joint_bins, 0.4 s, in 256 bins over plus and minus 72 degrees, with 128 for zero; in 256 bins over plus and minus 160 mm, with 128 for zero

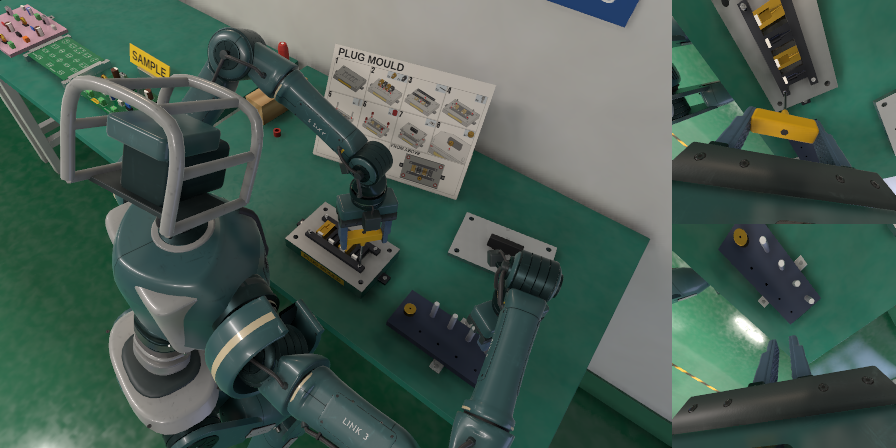R joints 130 76 -108 105 -75 108 -46, 380 -401 182, -1 0 -100, 97 -24 0, 16. L joints 142 -5 -119 93 -30 63 137, 343 -89 154, -3 -6 -100, 92 -38 -1, 75. Torso joints 260. Base. Camera -48 -517 944, 37 49 -79, 82 -57 2

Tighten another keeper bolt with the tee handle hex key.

128 128 128 128 128 128 128 37 130 123 127 126 127 132 130 153 128 128 128 128
